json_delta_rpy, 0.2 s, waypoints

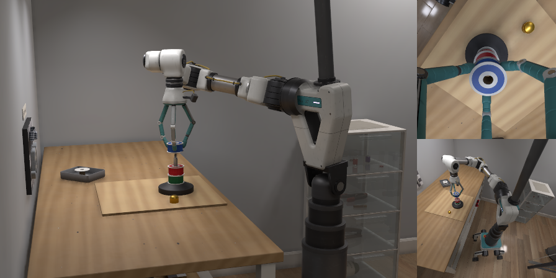R 461 -266 170, 0 1 -100, 100 -8 0, 45, tips 0 -26 199, 26 15 199, -26 16 199. Base. Camera 1322 1380 538, -51 -84 -18, -86 52 -1

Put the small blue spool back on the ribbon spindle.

{"arm": {"position": {"x": -2.1, "y": -0.4, "z": -14.8}, "grip": 0.17, "thumb": {"thumb_x": 0.0, "thumb_y": 9.5, "thumb_z": -2.2}, "index": {"index_x": -13.4, "index_y": -7.7, "index_z": -3.5}, "middle": {"middle_x": 14.2, "middle_y": -8.8, "middle_z": -4.0}}}
